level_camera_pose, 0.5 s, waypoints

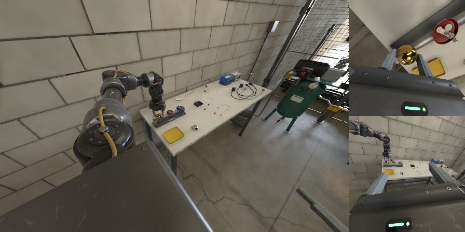R 321 255 92, -30 7 95, 87 -40 30, 110. L -118 578 668, 0 100 0, 98 0 -19, 54. Camera 661, 0 66 75, 100 0 0
R580564273470507595587460530110 L471644417500600500598500481054

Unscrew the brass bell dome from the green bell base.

L471644417500600500556500583047
